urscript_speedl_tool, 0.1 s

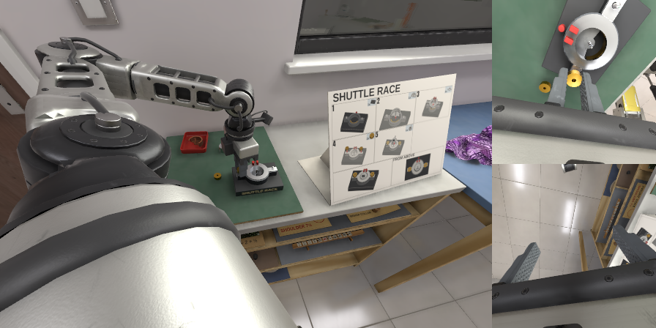R 299 78 -24, 0 100 0, -57 0 82, 110. L -15 378 363, 0 100 0, 41 0 -91, 20. Base. Head 55 45. Camera 450, 0 70 71, 100 0 0

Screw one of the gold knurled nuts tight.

speedl(in_tool([0.000, 0.000, 0.000, 0.00, 0.00, 0.00]), a=5) # right
rq_move(0) # right
speedl(in_tool([0.000, 0.000, 0.000, 0.00, 0.00, 2.11]), a=5) # left
rq_move(254) # left
set_base([0.000, 0.000, 0.00])
set_head([0.00, 0.00])
